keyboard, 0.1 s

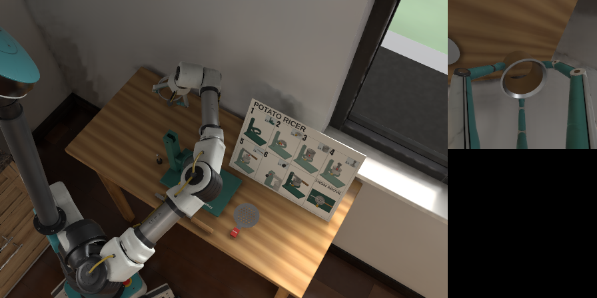R -210 1355 996, -31 86 41, -51 -52 69, 88, tips 0 -49 198, 45 24 199, -45 24 199. Base. Camera 1500, -1 88 48, 100 1 0

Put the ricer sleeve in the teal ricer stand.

> d19 r11 s12 x15 index -1 1 0 middle 1 1 0
